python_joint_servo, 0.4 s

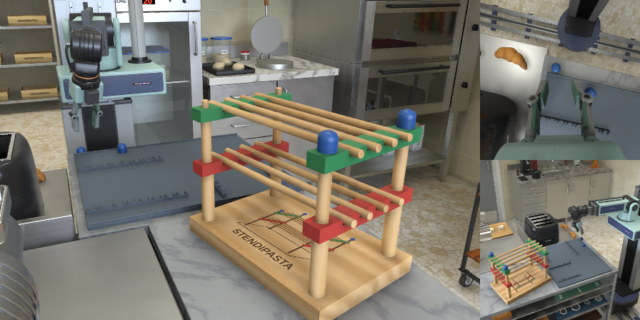R joints 8 90 19 19 -8 -110 157, 461 -86 102, -36 -9 -93, -25 97 0, 42. Torso joints 701. Base. Camera 1680 -160 437, -86 37 -36, 40 92 0
arm.servo_j([0.131, 1.574, 0.019, 0.019, -0.147, -1.927, 2.732])
arm.gripper.move(0.042)
torso.move(0.701)
base.move(0.000, 0.000, 0.000)

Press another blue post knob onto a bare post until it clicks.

arm.servo_j([0.167, 1.496, 0.014, 0.014, -0.196, -1.940, 2.705])
